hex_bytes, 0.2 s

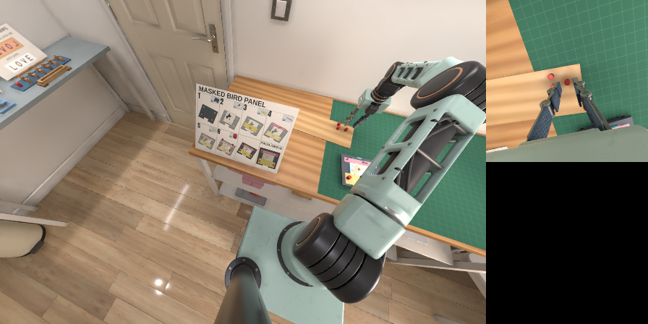R 550 627 557, 4 99 11, 94 0 -35, 30. Base. Head 20 62. Camera 1515, 0 88 47, 100 0 0

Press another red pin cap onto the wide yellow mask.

800800849800800800C92800800800800800
